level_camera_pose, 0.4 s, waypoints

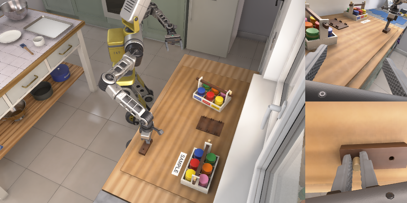R -77 1278 861, 0 100 0, -26 0 -97, 13. L 112 1124 1540, 11 18 -98, -99 0 -11, 90. Base. Camera 1328, -3 74 67, 100 4 0
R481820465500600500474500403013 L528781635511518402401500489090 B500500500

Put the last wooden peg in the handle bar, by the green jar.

R481818465500600500474500403000
